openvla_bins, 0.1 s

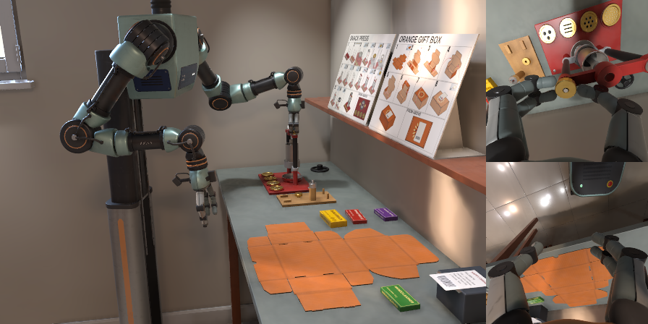R -103 158 1473, 18 96 23, 13 -26 96, 74, tips 0 -46 145, 12 45 147, -12 45 147. L 214 -120 2069, 4 97 25, 17 -25 95, 27, tips 0 23 130, 12 -22 131, -12 -22 131. Base. Camera 645, -4 -97 -25

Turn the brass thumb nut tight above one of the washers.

128 128 128 128 128 128 150 128 128 128 128 128 128 128 128 128 128 129 128 126 86 117 56 128 128 128 128 128 128 128 128 128 128 128 128
